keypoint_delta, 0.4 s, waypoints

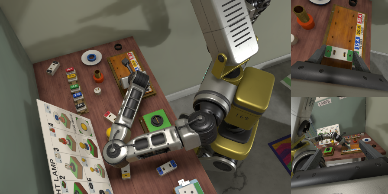R 311 667 839, -88 8 -46, -46 1 89, 110. L -72 921 707, -24 76 60, 93 0 38, 76. Base. Camera 966, 0 83 55, 100 0 0

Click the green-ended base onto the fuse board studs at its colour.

R500500500 L499517501493502493512502501 B500500500
